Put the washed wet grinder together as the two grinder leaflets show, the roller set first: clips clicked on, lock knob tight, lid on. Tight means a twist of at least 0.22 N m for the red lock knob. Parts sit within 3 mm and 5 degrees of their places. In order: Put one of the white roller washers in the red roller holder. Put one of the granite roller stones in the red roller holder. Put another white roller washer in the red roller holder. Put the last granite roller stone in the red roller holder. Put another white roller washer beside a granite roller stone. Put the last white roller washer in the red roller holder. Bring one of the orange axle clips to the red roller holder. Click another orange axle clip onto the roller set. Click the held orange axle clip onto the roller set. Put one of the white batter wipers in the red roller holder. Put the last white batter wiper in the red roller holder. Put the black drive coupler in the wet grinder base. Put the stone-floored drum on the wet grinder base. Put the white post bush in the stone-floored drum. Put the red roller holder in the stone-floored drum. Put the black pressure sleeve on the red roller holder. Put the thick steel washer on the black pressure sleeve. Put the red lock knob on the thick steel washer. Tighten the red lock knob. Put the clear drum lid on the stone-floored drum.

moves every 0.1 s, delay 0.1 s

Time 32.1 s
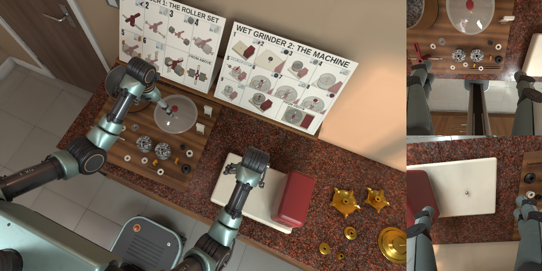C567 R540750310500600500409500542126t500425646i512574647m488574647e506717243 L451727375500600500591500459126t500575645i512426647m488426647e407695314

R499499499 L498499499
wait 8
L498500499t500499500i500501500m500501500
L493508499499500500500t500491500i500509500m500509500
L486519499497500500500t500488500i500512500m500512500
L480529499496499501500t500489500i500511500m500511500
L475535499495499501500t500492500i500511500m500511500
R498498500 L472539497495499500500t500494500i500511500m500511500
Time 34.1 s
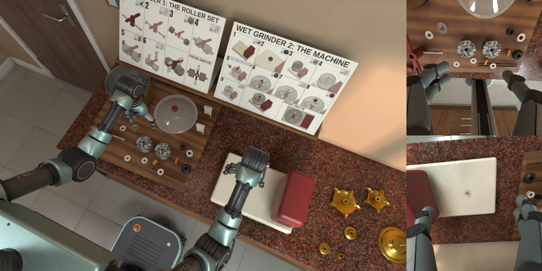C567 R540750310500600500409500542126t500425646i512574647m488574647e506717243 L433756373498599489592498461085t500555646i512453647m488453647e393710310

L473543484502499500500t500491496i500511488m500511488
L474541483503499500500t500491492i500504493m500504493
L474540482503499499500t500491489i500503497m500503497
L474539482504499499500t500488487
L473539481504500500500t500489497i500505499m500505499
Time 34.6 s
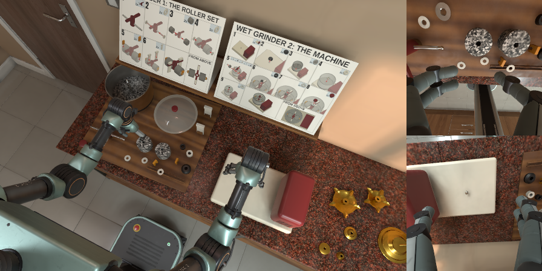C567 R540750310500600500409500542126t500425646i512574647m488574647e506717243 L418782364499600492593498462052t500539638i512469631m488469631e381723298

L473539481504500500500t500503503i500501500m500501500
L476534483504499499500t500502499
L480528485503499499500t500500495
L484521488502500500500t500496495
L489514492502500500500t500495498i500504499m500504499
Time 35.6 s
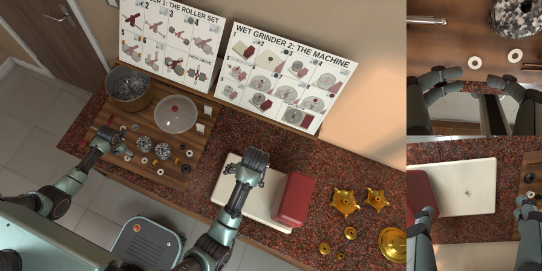C567 R540750310500600500409500542126t500425646i512574647m488574647e506717243 L402806353500600500593500463033t500526629i512476629m488476629e368731283

hold
hold
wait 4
L499498499
hold
hold
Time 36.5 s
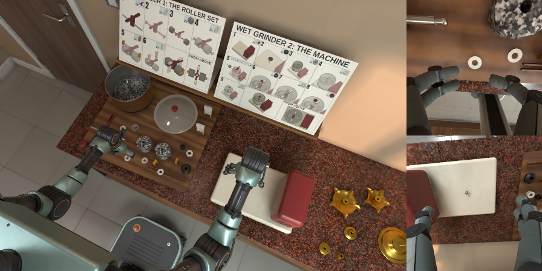C567 R540750310500600500409500542126t500425646i512574647m488574647e506717243 L402806353500600500593500463042t500530629i512471631m488471631e368731282

hold
L499508498
L499517497
L500521498500501499500
L500523499
L499522499
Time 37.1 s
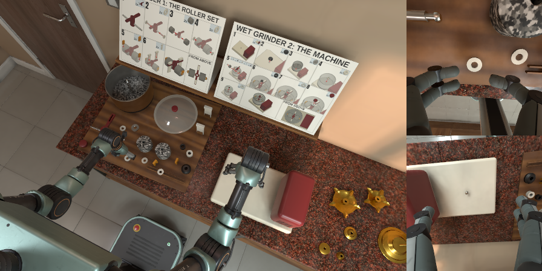C567 R540750310500600500409500542126t500425646i512574647m488574647e506717243 L402812352500600500593500463042t500530629i512471631m488471631e368730284

L499520499
L499517499
L499513499
L499506500
hold
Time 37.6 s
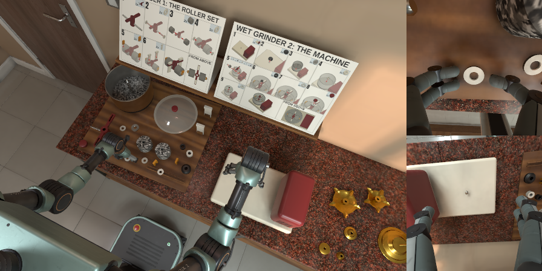C567 R540750310500600500409500542126t500425646i512574647m488574647e506717243 L402823352500600500593499463042t500530629i512471631m488471631e370729288

hold
hold
L499500499
hold
hold
L499501499
hold
L499500499
hold
Lm500499501
Li500499501
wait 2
Lt500494500i500505500m500504500
L499500499m500505500
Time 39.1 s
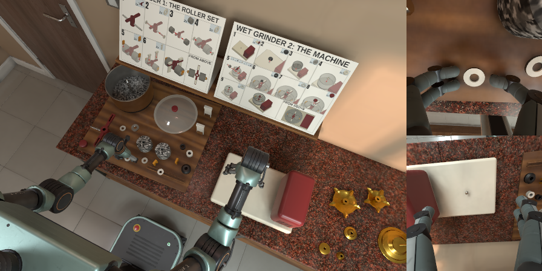C567 R540750310500600500409500542126t500425646i512574647m488574647e505717243 L402823352500600500593500463042t500530629i512471630m488471630e370729288

hold
Lt500497500i500505500m500505500
Li500505500m500505500
Lt500498500i500505500m500505500
Lt500497500i500505500m500505500
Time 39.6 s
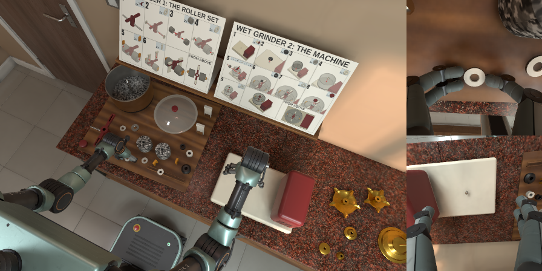C567 R539750310500600500409500542126t500425646i512574647m488574647e505717243 L402823352500600500593500463029t500524629i512478630m488478630e370729288

Lt500497500i500505500m500504500
Lt500501500i500500501m500504500
Lt500500499i500501500m500501500
Lt500498499i500502499m500502499
Lt500497499m500501499
Lt500496499i500503499m500502499
Lt500496499
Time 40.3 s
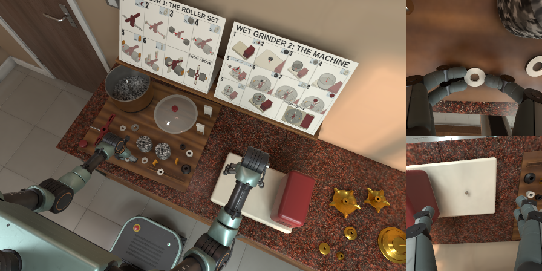C567 R540750310500600500409500542126t500425646i512574647m488574647e506717243 L402823352500600500593500463024t500523629i512481630m488482630e370729288

Lm500503499
hold
Lt500495499i500504499
L499493499
L499482499t500494498i500505498m500505498
L496472501501504498500
L491465504503512493500
L486462506505519489500i500506497m500503499
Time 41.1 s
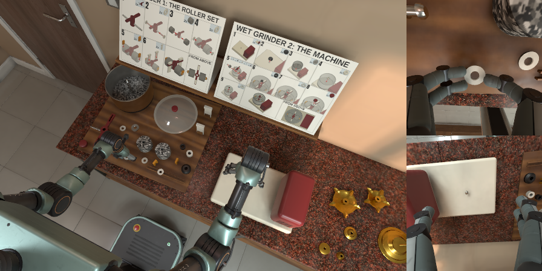C567 R540750310500600500409500542126t500425646i512574647m488574647e506717243 L402818352501600500592499462023t500522630i512481631m488483630e368730284

L484460506506523487500t500494497i500507497
L483458506507525486500
L484457505508525486500
L485457504508525487500
L486457503509525487500
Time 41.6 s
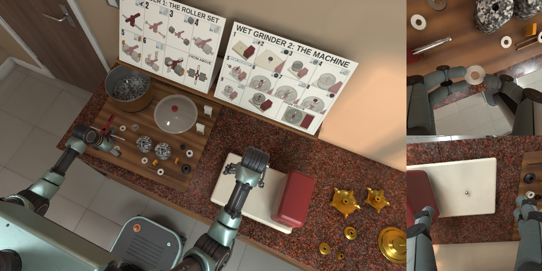C567 R539750310500600500409500542126t500425646i512574647m488574647e506717243 L394794356526596507566488426023t500522630i512481631m488483630e346731279

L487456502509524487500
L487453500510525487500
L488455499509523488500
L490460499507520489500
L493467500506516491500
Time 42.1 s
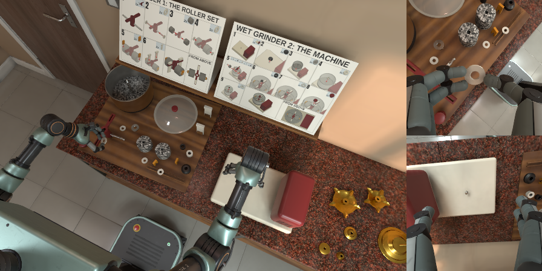C567 R539750310500600500409500542126t500425646i512574647m488574647e506717243 L388770356551586506522493403023t500522630i512481631m488483630e318721284

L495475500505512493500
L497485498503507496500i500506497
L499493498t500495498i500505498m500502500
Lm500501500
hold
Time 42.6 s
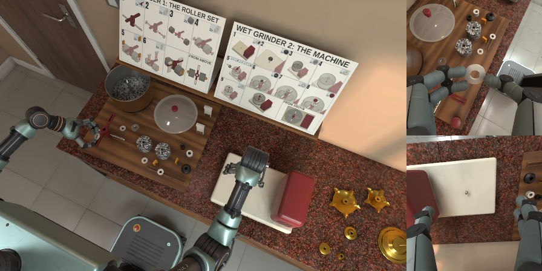C567 R539750310500600500409500542126t500425646i512574647m488574647e506717243 L385758356560580501503500400022t500522630i512481631m488484630e307712289

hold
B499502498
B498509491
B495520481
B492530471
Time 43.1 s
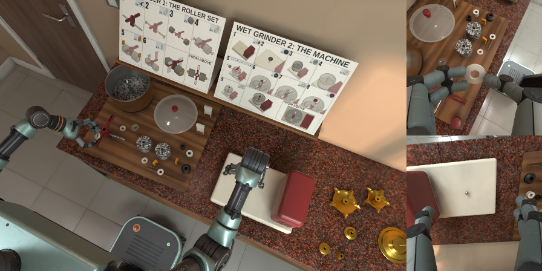C567 R539750309500600500409500543126t500425646i512574647m488574647e504717242 L386758357560580501502500400022t500522630i512481631m488484630e306712290

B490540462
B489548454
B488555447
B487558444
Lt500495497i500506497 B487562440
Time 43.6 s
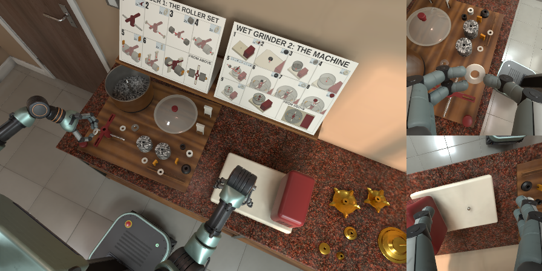C567 R529750294500600500416500554126t500425646i512574647m488574647e482717232 L383758362559580493489500401022t500522630i512481631m488484630e294712310

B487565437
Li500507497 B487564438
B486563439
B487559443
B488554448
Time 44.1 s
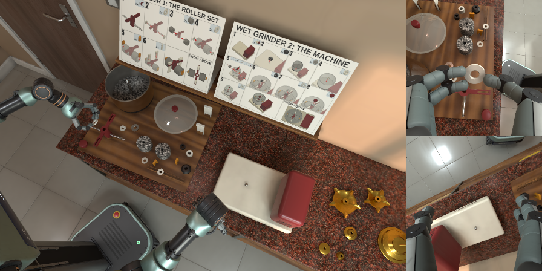C567 R504750272500600500433500574126t500425646i512574647m488574647e447717223 L380758375556580478464500407022t500522630i512481631m488484630e282712343

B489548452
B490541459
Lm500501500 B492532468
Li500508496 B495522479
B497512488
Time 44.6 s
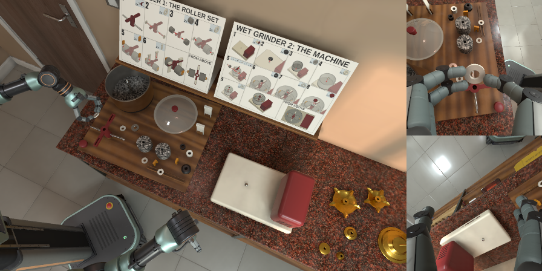C567 R485750261500600500446500584126t500425646i512574647m488574647e421717222 L380758383551580469448499414022t500522630i512481631m488484630e278712368

Lt500494497
hold
hold
hold
hold
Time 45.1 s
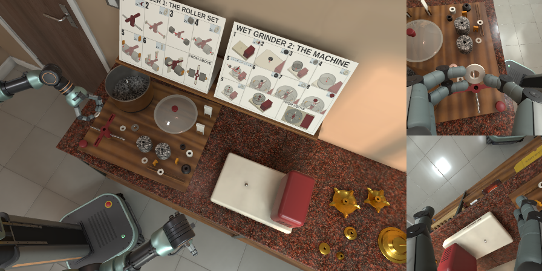C567 R484750259500600500448500585126t500425646i512574647m488574647e418717222 L382758383550580468447500415022t500522630i512481631m488484630e278712371

hold
hold
hold
hold
hold
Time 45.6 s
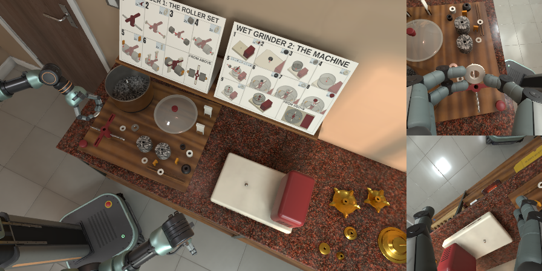C567 R483750259500600500448500585126t500425646i512574647m488574647e417717222 L381758383550580468447499415022t500522630i512481631m488484630e278712371

R499500499 L499500499
R499505499e500506501 L499505499e501507500
R499513499e501514501 L499513500e501515500
R499519499e500520501 L499519500e501521500
R499524500e499522501 L499524499e502524498
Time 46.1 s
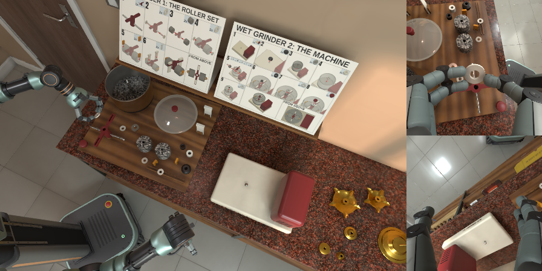C567 R483752259500600500448500585126t500425646i512574647m488574647e417720222 L381760383550580468447500415022t500522630i512481631m488484630e278715371

R499525500e499522501 L499525499e502524497
R500522499e500520501 L499522499e502523498
R499520499e500520501 L499520499e502522499
R499518499e501520501 L499518499e502521500
R499518499e501520501 L499518499e501521500
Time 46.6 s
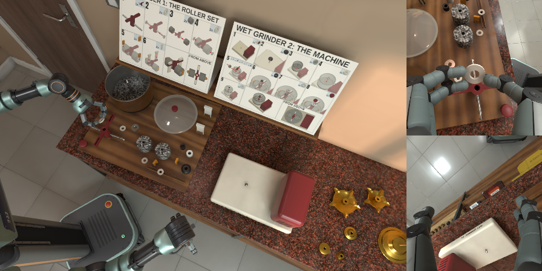C567 R483766259500600500448500585126t500425646i512574647m488574647e417732222 L381775383550580468447500415022t500522630i512481631m488484630e278727370

R500518499e501520501 L500518500e501521500
R500519499e501520501 L500519500e502521500
R499520499e500520501 L499520499e501522500
R499517499e501520501 L499517499e500520501
R499512499e502517501 L499512499e500516503
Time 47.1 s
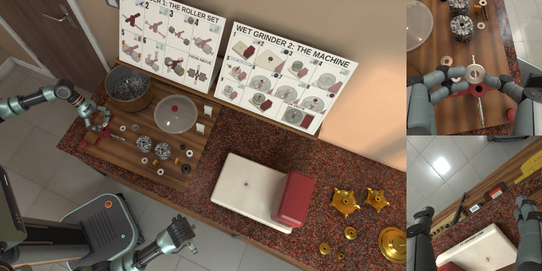C567 R483777259500600500448500585126t500425646i512574647m488574647e417743222 L381786383550580468447500415022t500522630i512481631m488484630e278739370

Re502509501 Le500508503
hold
hold
hold
hold
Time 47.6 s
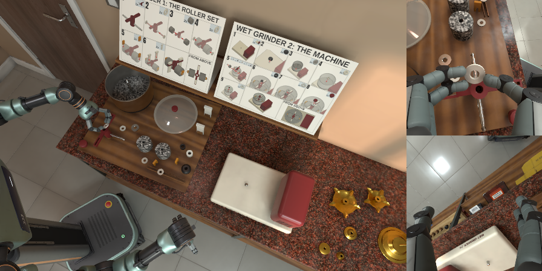C567 R483780259500600500448500585126t500425646i512574647m488574647e417748222 L381789383550580468447500415022t500522630i512481631m488484630e278743371

R499500500 L490502503496503500500
L480505507491506499500
L471509511487508498500
L467511512484508496500
L463515513482505491500
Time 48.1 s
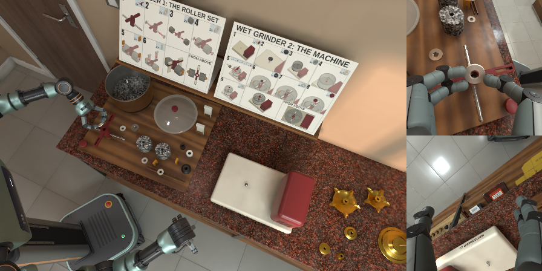C567 R483781259500600500448500585126t500425646i512574647m488574647e417748222 L372792386548573452439489422022t500522630i512481631m488484630e275738375

L462518514482500486500
L466516513486494482500
L471514511490489480500
L473513510495486481500
L475514508498484482500
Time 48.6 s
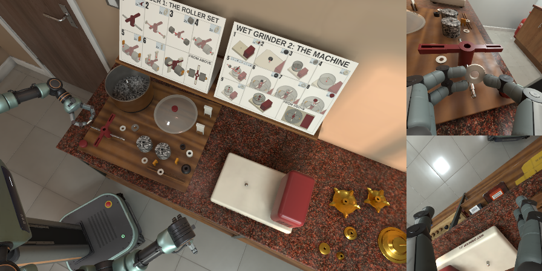C567 R483781259500600500448500585126t500425646i512574647m488574647e417748222 L354800394570540442441487420022t500522630i512481631m488484630e271736374

L479518503500484486500
L483521499502486490500
L487519497502489492500
L492513498502493495500
L495508498501496498500
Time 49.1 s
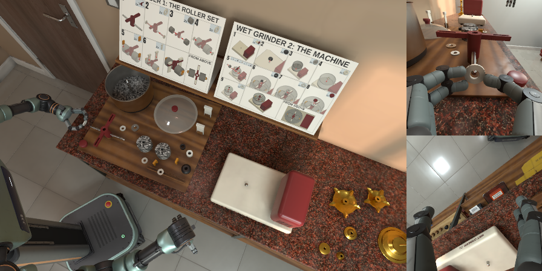C567 R483781259500600500448500585126t500425646i512574647m488574647e417748222 L345810395590523463462499408022t500522630i512481631m488484630e267740366

Li500509495
L500499499
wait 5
L500499499
hold
hold
L501499498
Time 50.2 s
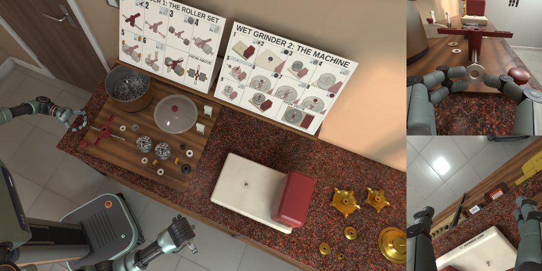C567 R483781259500600500448500585126t500425646i512574647m488574647e417748222 L344811395591523465464500407022t500522630i512481631m488484630e268741364

L502501498
L503502498
L504502498
L504502497
L504502497
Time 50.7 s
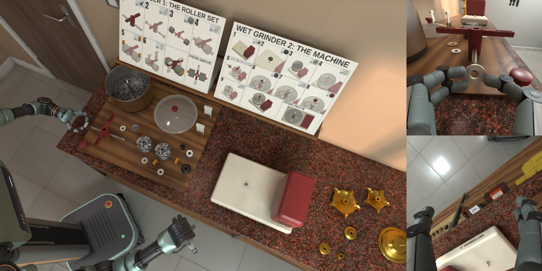C567 R483781259500600500448500585126t500425646i512574647m488574647e417748222 L346812395591523465464500407022t500522630i512481631m488484630e269743364

L504502498
L504502498
L504502497
L504502497
L503502498501499499500
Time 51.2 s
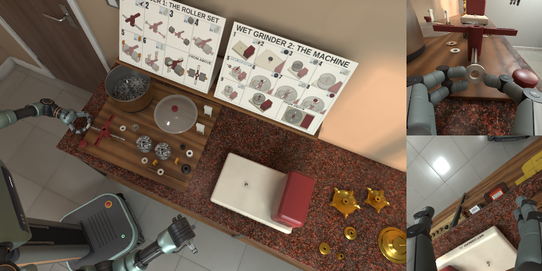C567 R483781259500600500448500585126t500425646i512574647m488574647e417748222 L348814393591523465464500407022t500522630i512481631m488484630e271744363

L504501498
L504500497500500500500
L505499497
L505499497
L505499497
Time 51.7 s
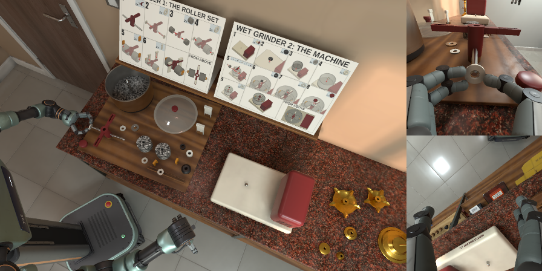C567 R483781259500600500448500585126t500425646i512574647m488574647e417748222 L351814393591522465464500407022t500522630i512481631m488484630e272745362

L504499497
L504499497
L505499497
L505499498
L504499498
